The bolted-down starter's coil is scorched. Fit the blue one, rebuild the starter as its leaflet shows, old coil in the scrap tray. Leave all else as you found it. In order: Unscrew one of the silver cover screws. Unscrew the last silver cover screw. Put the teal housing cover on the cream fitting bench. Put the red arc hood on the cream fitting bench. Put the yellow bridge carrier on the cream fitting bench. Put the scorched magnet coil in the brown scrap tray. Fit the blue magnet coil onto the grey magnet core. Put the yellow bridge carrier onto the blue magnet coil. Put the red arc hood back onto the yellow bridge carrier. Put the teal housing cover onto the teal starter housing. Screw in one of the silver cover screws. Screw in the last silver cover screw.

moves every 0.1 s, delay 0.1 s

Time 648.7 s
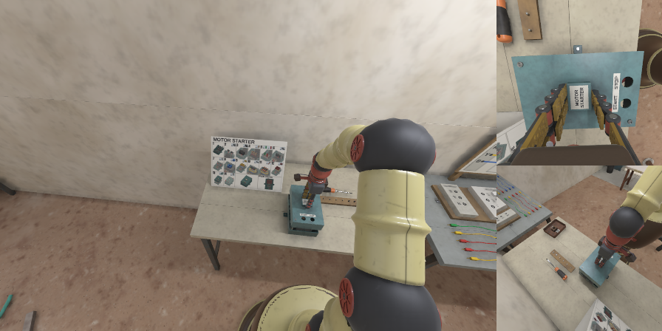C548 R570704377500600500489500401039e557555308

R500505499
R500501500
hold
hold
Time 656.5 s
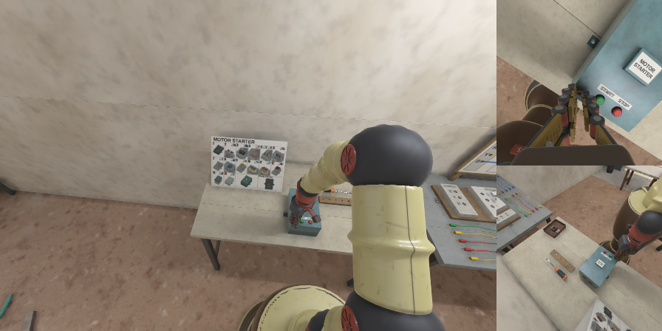C548 R553711355500600500595500531008e549552300

R497499499500563500500
R497499500500563500500
R497499500500564500500
R497499501500564500500
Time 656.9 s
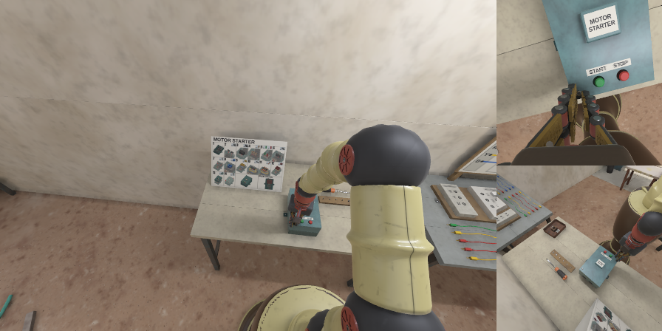C548 R552711355500600500584500446008e549552300

R498499502500564500500
R498500502500564500500
R499500503500564500500
R500500503500564500500
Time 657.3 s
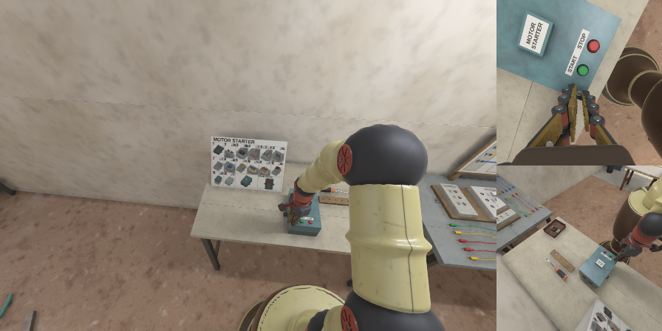C548 R551711356500600500511500401008e548552301

R501500503500564500500
R502500503500564500500
R502500502500564500500
R503500502500564500500
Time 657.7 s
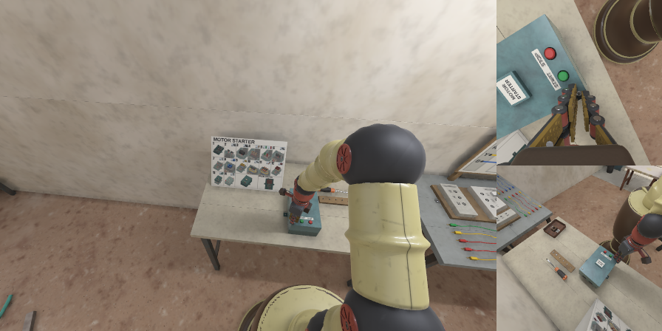C548 R552711357500600500429500430008e549553302

R503500501500551500500
R502500500500527499500
hold
hold
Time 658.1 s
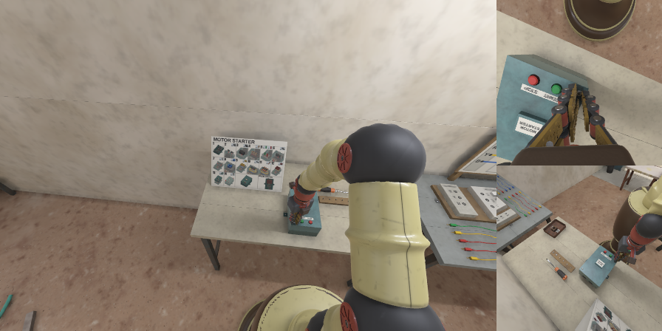C548 R552711358500600500405500469008e549553302

R500500500500500500500
hold
hold
R500500500500500500510
R500500500500500500506
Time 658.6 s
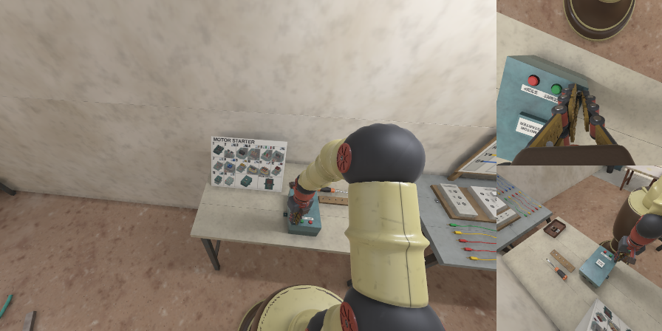C548 R552711358500600500405500469008e549553302

hold
hold
hold
hold
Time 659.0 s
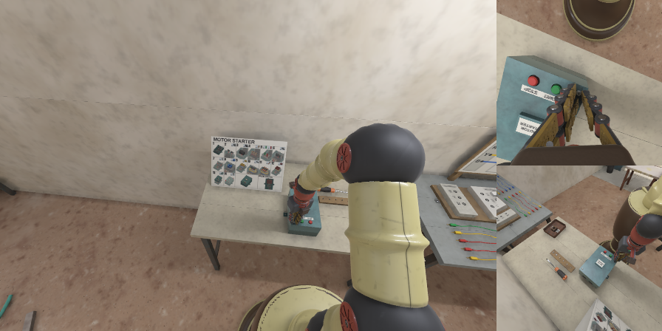C548 R552711358500600500405500470015e549553302

hold
hold
hold
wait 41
R500499499501486500500
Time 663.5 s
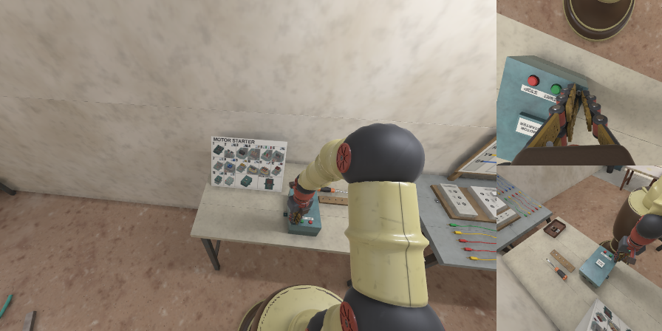C548 R552711358500600499405500470013e549553302

R499498499501462500500
R498497498500443501500
R498498497500436501500
R499498495500436500500
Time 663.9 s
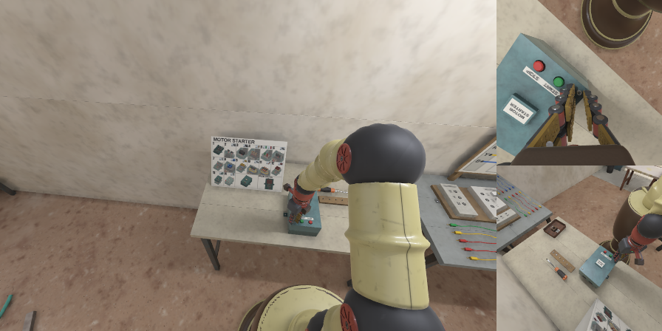C548 R552710357500600500436500424014e548552301

R499498494500437500500
R500498495500437500500
R501499496500437501500
R502499496499437501500
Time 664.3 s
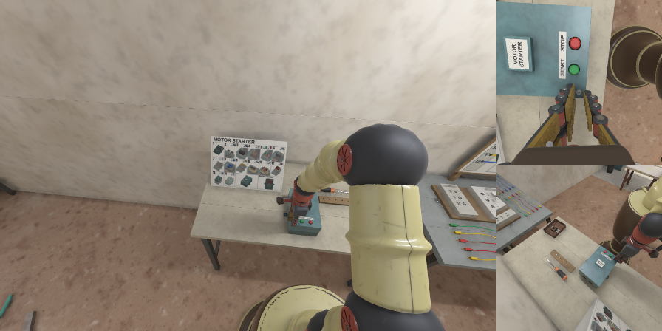C548 R551710356500600500519500402014e548552300

R503499496499437500500
R504499497500437500500
R504499497500437500500
R504498498500437501500
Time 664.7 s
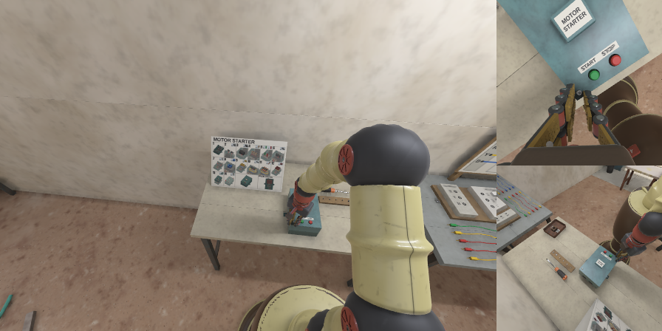C548 R552710355500600500589500454014e549552300

R504498499500436501500
R504499500500436500500
R504499500500437500500
R503499501500437500500
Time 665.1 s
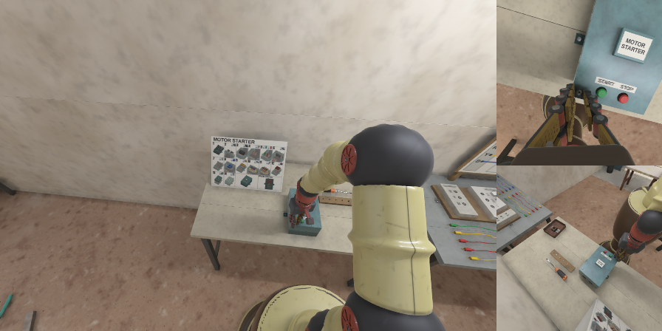C548 R553710355500600500591500541014e549552300

R503498502500437500500
R502499502500437500500
R502499503500437500500
R501499502500450500500
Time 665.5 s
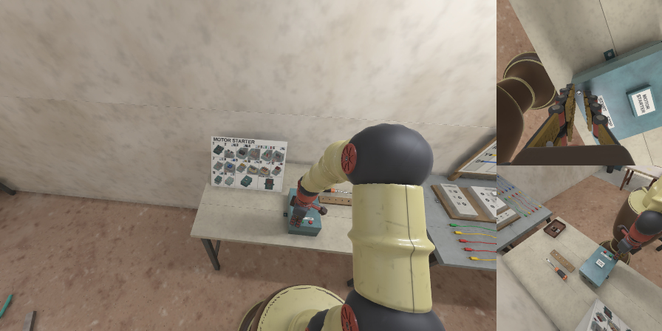C548 R554710356500600500526500597014e550552301

R501498501500474500500
R500498499500492500500
hold
hold
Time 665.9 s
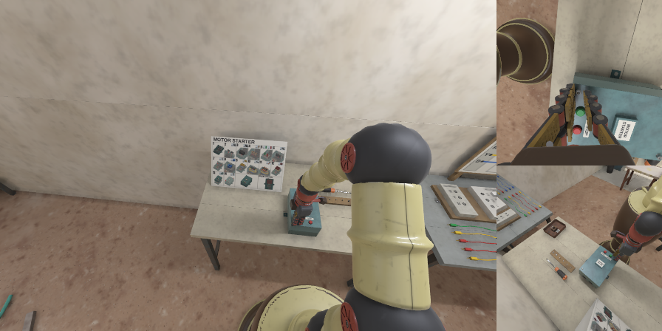C548 R554710356500600500491500600014e550552301

R501499499500501500486
hold
hold
hold
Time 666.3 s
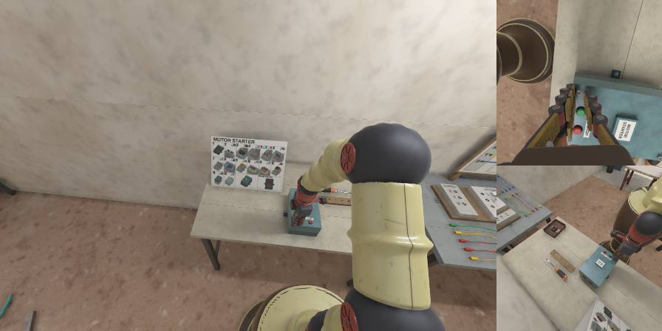C548 R555710356500600500492501600011e550552301

hold
hold
hold
hold
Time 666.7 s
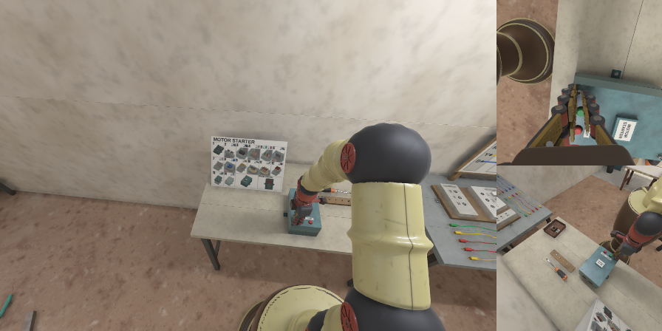C548 R555710356500600500492500600008e550552301

R500498498501513500500
R500498497501537500500
R500498496501555500500
R499498496500562501500
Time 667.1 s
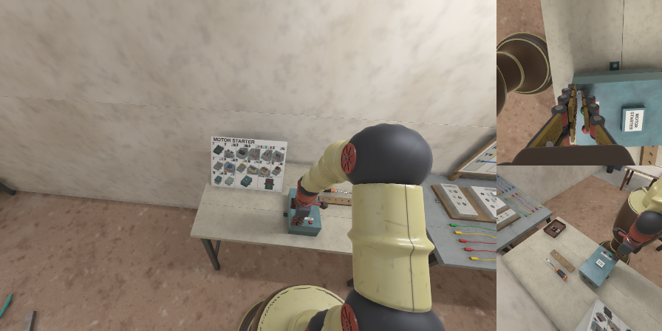C548 R554711355500600500535499594008e550552300

R498498496500563501500
R498498497500564500500
R497498497500563500500
R497498498500563500500
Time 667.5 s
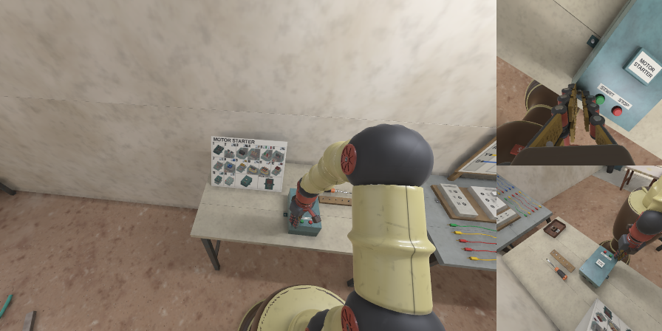C548 R554711354500600500595499531008e549552300

R497498499500563501500
R497498500500564501500
R497498501500564500500
R498498501500563500500
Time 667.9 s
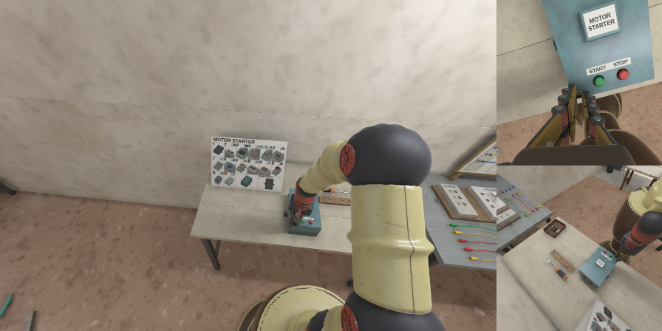C548 R552711355500600500583500445008e549552300

R498498502501563500500
R499498502501563500500
R500498503501563500500
R500498503501563500500
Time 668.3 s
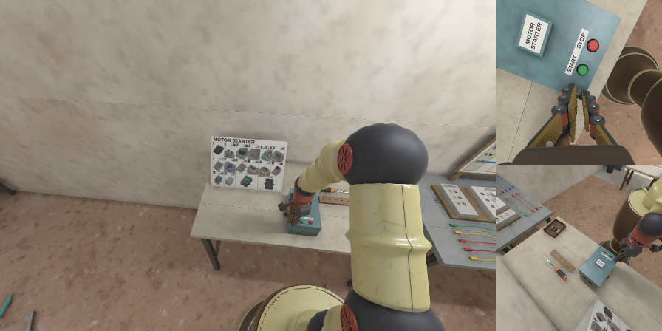C548 R551711356500600500510500400008e548552300

R501498503500563500500
R502498502500563500500
R503498502500564500500
R503498501500564499500
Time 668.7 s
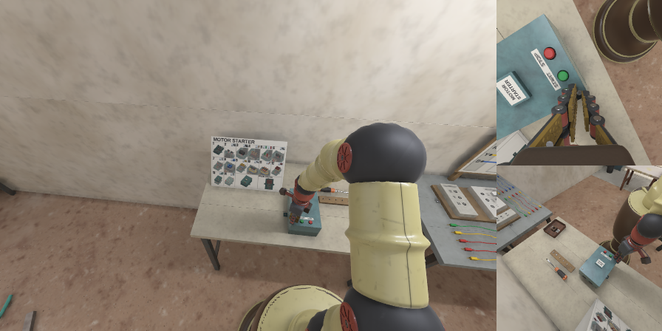C548 R552711357499600500428499430008e549552301

R503498501500550499500
R502498500500526499500
hold
hold
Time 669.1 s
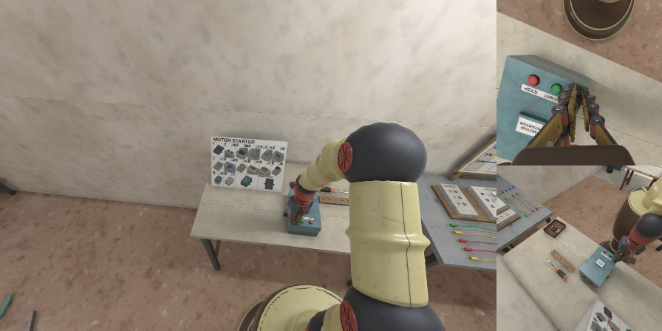C548 R552711358500600500405500469008e549553302

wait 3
R501497499
hold
hold
R501497499501500500510
R501497499501500500507
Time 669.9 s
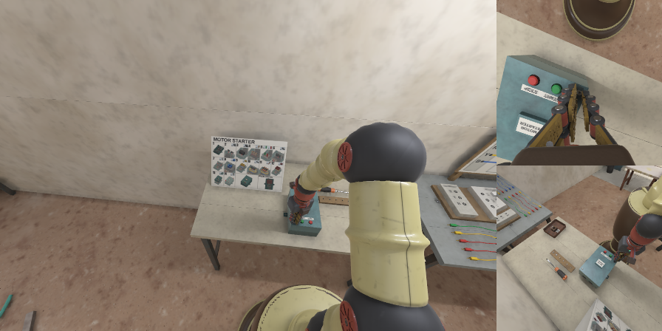C548 R552711357500600500405500469008e549552301

hold
hold
hold
hold
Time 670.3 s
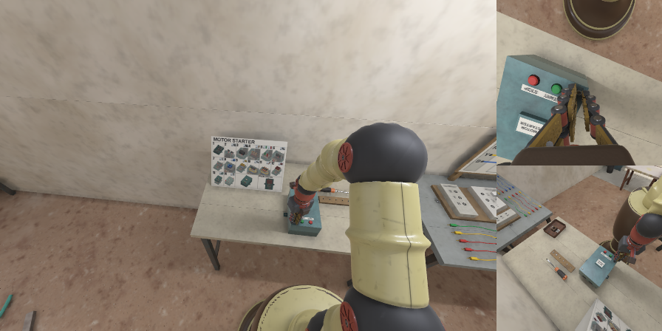C548 R553710358500600501405500469014e549552301

hold
hold
R500499499500486500500
R499499498500463500500
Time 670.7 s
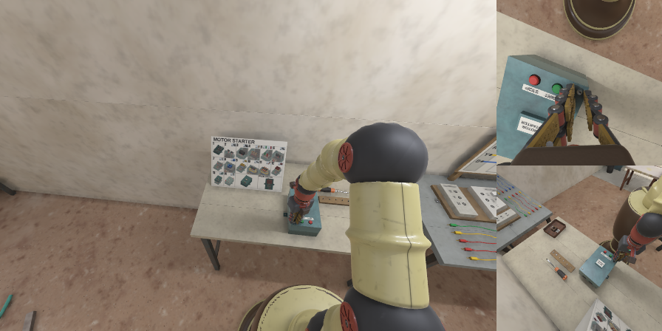C548 R552710358500600501407500463015e549552301

R498498497500445500500
R498498496500438500500
R498498496500436500500
R499499496500436500500
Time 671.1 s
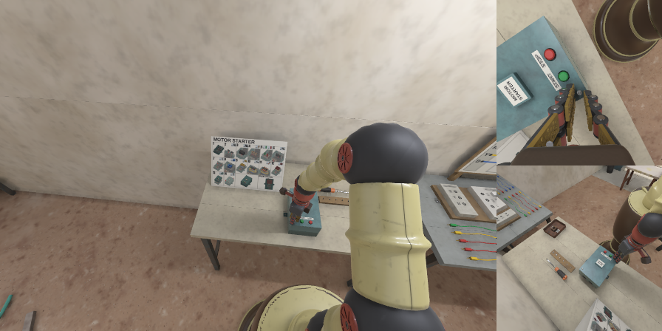C548 R551710357500600501464501407015e548552301

R500499496500437500500
R502499495499437500500
R503499495499437500500
R503499496500437501500
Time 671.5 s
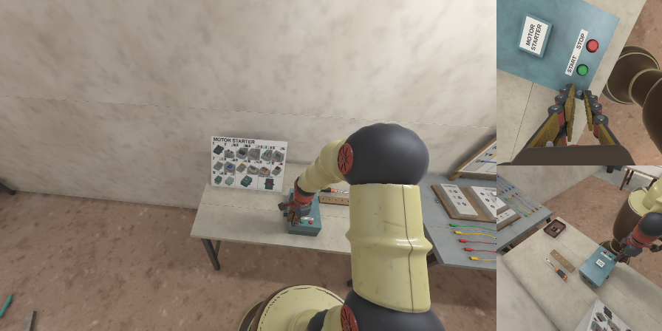C548 R552710355500600500551500414015e548552300

R503498496500437501500
R504498497500437500500
R504499498500436500500
R504499499500436500500
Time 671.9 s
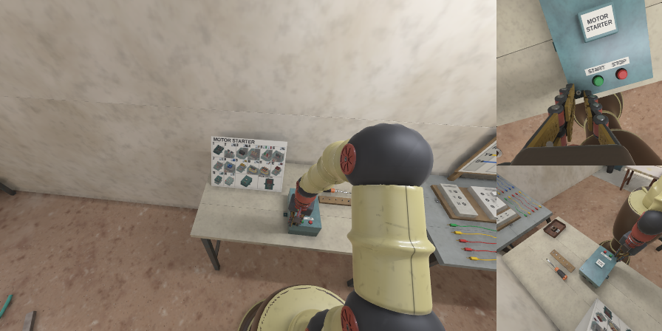C548 R553710355500600500599500486015e549551300

R504499499500437500500
R504499500500437500500
R503499501500437500500
R503498502500437500500
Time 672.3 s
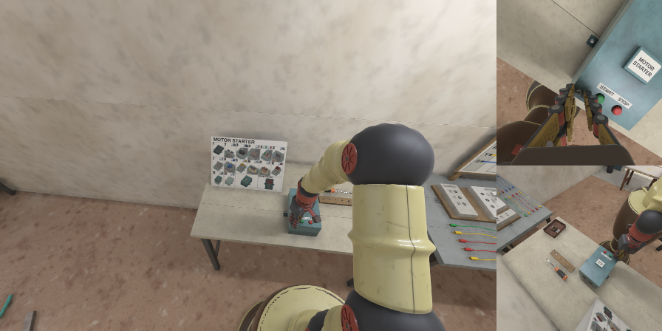C548 R554710355500600500573500568015e550552300

R502498502500437500500
R502499503500437500500
R501499502500450500500
R501498501501474500500
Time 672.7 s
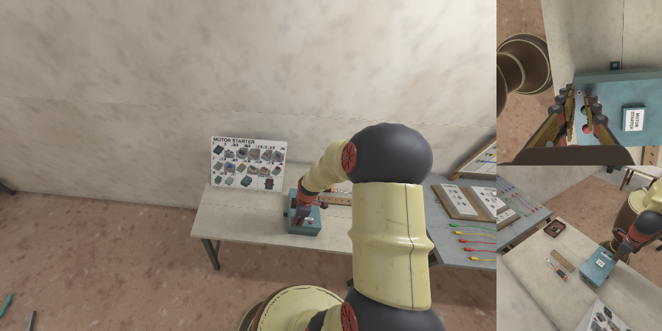C548 R555710356500600500499500600015e550552301

R500498500501492500500
hold
hold
R501499499500501500485
hold
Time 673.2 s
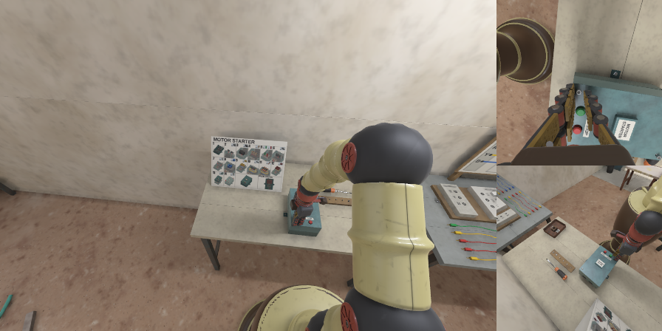C548 R555710356500600500491500600015e550552301

hold
hold
hold
hold
